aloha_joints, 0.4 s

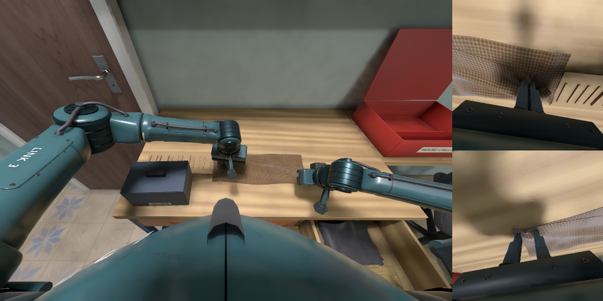R joints 50 70 -83 127 32 -64 75, 407 -281 798, 49 -3 -87, 7 100 0, 24. L joints 79 12 -103 90 65 -71 76, 470 -14 804, 25 -4 -97, 15 99 0, 2. Torso joints 371. Base. Head 0 49. Camera 107 0 1296, 66 0 -75, 0 -100 0
[1.383, 0.211, -1.790, 1.570, 1.128, -1.248, 1.328, 0.02, 0.878, 1.222, -1.442, 2.213, 0.550, -1.112, 1.304, 0.22, 0.371, 0.000, 0.000, 0.000, -0.001, 0.851]

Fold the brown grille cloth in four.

[1.383, 0.210, -1.790, 1.568, 1.129, -1.248, 1.326, 0.00, 0.878, 1.231, -1.442, 2.203, 0.566, -1.100, 1.289, 0.28, 0.371, 0.000, 0.000, 0.000, 0.000, 0.850]
